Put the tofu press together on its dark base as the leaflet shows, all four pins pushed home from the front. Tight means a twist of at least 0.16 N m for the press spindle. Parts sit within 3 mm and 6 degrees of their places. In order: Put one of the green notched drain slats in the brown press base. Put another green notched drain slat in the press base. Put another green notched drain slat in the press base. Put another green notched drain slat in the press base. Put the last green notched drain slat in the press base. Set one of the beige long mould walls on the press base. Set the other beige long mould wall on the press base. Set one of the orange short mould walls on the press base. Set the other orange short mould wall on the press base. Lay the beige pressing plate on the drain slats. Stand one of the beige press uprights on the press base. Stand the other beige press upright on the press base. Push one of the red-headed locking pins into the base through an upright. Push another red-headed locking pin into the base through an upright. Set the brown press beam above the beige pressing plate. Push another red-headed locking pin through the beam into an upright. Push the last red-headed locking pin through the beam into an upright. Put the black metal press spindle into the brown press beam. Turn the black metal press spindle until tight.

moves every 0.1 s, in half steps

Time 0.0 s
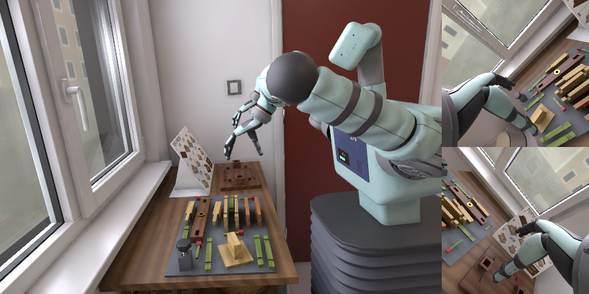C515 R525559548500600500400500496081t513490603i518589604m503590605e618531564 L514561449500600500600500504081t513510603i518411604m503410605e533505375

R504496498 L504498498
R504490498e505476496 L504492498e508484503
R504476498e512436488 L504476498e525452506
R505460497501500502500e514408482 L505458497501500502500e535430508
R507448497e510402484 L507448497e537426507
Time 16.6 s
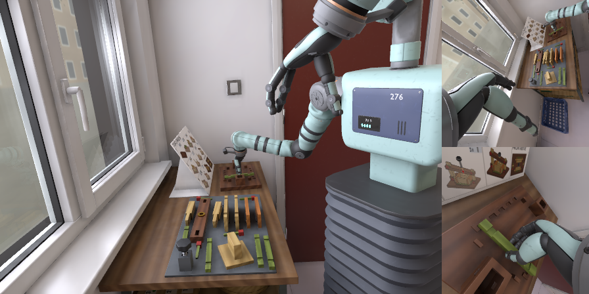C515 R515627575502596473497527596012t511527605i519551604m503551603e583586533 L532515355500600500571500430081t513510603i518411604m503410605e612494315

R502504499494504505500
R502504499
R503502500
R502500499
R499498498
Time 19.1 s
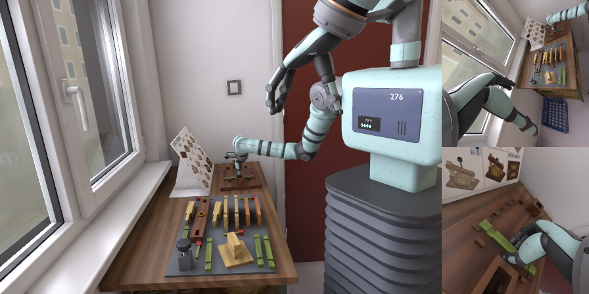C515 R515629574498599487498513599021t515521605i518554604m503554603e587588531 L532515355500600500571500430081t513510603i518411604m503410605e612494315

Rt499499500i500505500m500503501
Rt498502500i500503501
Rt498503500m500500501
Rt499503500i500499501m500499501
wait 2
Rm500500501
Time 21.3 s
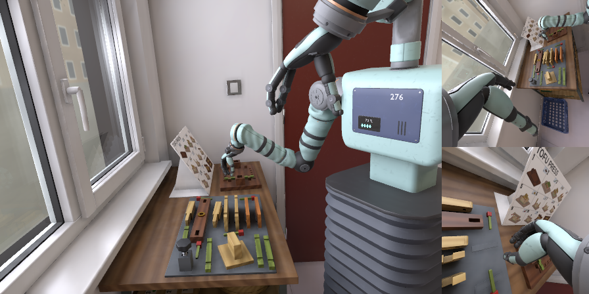C515 R501604519505600493438508578021t513523605i518556605m503556606e579595516 L532515355500600500571500430081t513510603i518411604m503410605e612494315

R473506376500462500500e474502477
R473510376500462500500
R473516376500460503500
R471522377500460503500
R474526380498462501500e459492484
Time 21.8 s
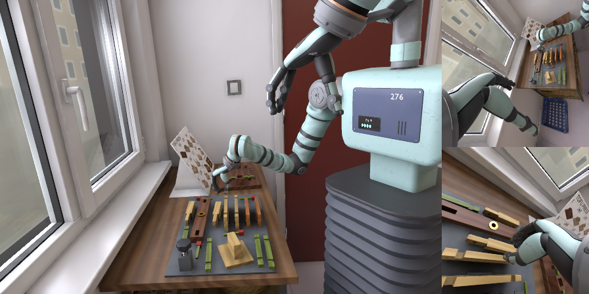C515 R493609485506600497414507551021t513523605i518556605m503556606e571595510 L532515355500600500571500430081t513510603i518411604m503410605e612493315

R474528380498462501500e455488485
R474532380498462501500e452486482
R475536382500462503500
R476538383500462503500
R476536386498462501500
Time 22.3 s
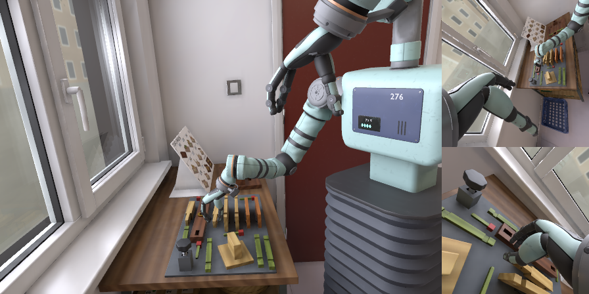C515 R485619452505600500402505517021t513523605i518556605m503556606e558591503 L532515355500600500571500430081t513510603i518411604m503410605e612493315

R475534392498464501500
R480528411497470502500
R486522434497476502500
R493518459498486501500
R497514480498494501500
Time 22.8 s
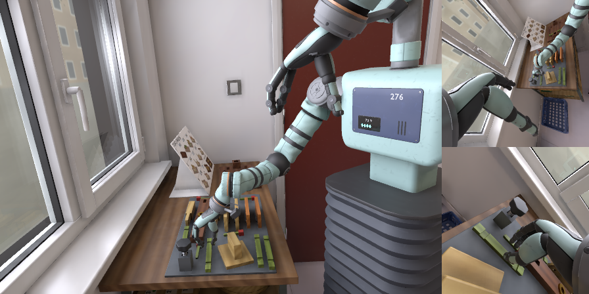C515 R481627433505600501400505496021t513523605i518556605m503556606e549587493 L532515355500600500571500430081t513510603i518411604m503410605e612493315

R500508490498496501500
hold
hold
hold
R502512503t500499500i500501500m500501500
R505524503e498500504
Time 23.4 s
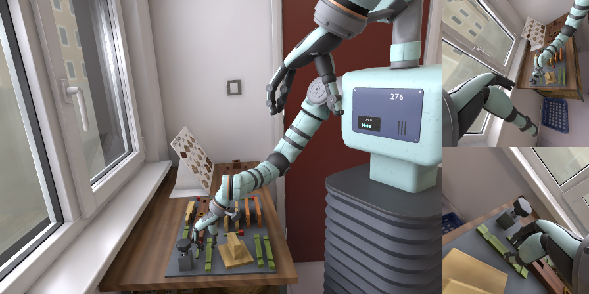C515 R480629432504600500400504495021t513523605i518556605m503556606e548587493 L532515355500600500571500430081t513510603i518411604m503410605e612493315

R505524503
R504518502
R504508502
hold
R501498502
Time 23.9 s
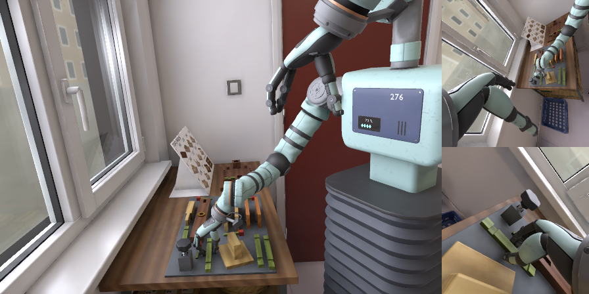C515 R481634433504600500400504495022t513522605i518557605m503557605e549588494 L532515355500600500571500430081t513510603i518411604m503410605e612493315

hold
Rt501507500i500497500m500501500
Rt501511498i501493498
Rt501512497i501493498m500496500
Rt501512497i500493498
Rt501512496i500493498
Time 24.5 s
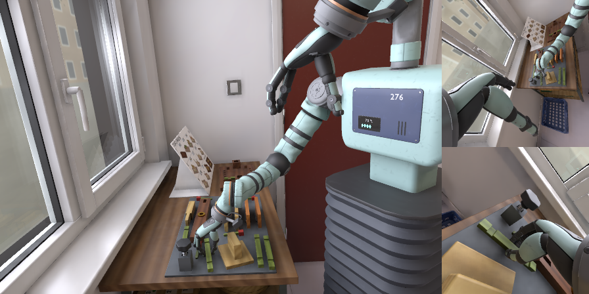C515 R481634433504600500400504495013t513529604i519554605m503555606e549588493 L532515355500600500571500430081t513510603i518411604m503410605e612493315

Rt501512496
Rt500513496
Rm500497499
Rt501512496
hold
hold
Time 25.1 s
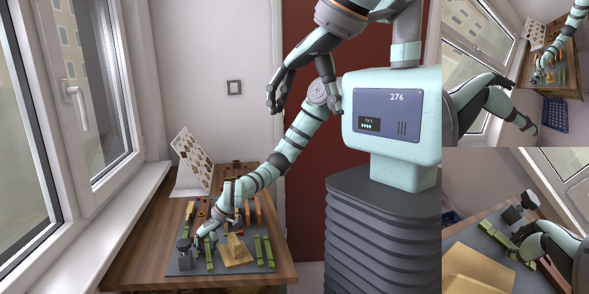C515 R481634433504600500400504495012t513530604i520554605m503555606e549588493 L532515355500600500571500430081t513510603i518411604m503410605e612493315

R501478502
R502458503500502500500
R505442516499506498500
R507432535499512498500
R516440569502524499500e518508526
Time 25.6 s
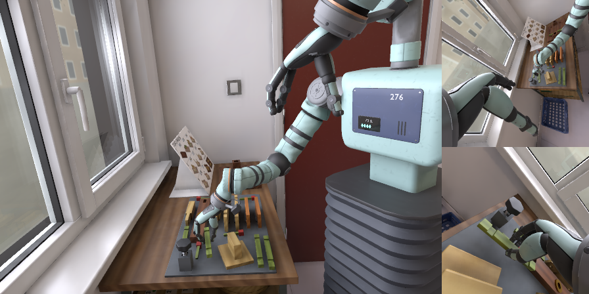C515 R482622437505600499400505500012t513530604i520554605m503556606e550588495 L532515355500600500571500430081t513510603i518411604m503410605e612493315

R524456598502532499500
R526468613500536497500 L502496503
R527472617500538497500
R527476617502538496500
R525478615502538496500e541512526
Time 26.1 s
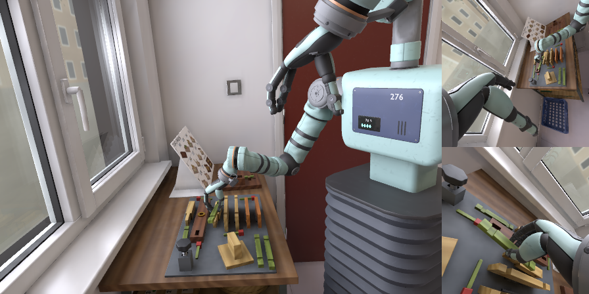C515 R489613466506600497406507532012t513530604i520554605m503556606e562593505 L532515355500600500571500430081t513510603i518411604m503410605e612493315

R527480617500538497500e540510524
R528482618500538497500e540508522
R528486618502540496500e536506520
R528490618500540497500
R528494618500538497500
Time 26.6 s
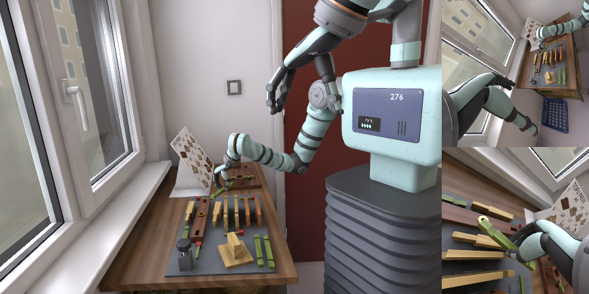C515 R496609498507600493424510564012t513530604i520554605m503556606e573595512 L532515355500600500571500430081t513510603i518411604m503410605e612493315

R528498618500538497500
R528504618500538497500e525494531
R528506618500538497500e523490535
R528510618500538497500e521490532
R529514617499538498500e519488533
